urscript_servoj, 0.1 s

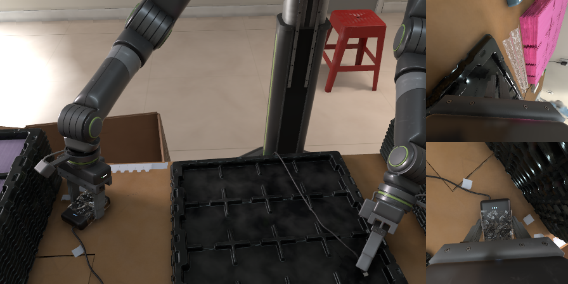R joints 21 41 45 38 -64 10, 504 -608 16, 17 -12 -98, -55 -84 0, 61. L joints 43 -12 27 27 -28 46, 684 -50 29, 55 -46 -69, 53 -45 72, 6. Torso joints 786. Camera 1065 -353 665, -76 4 -65, 5 100 0
servoj([0.3640, 0.7162, 0.7875, 0.6626, -1.1122, 0.1818]) # right
rq_move(112) # right
servoj([0.7441, -0.2075, 0.4716, 0.4650, -0.4834, 0.8088]) # left
rq_move(242) # left
set_torso([0.786])

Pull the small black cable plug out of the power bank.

servoj([0.3643, 0.7154, 0.7870, 0.6612, -1.1129, 0.1827]) # right
rq_move(55) # right
servoj([0.7461, -0.2073, 0.4692, 0.4659, -0.4824, 0.8084]) # left
rq_move(208) # left
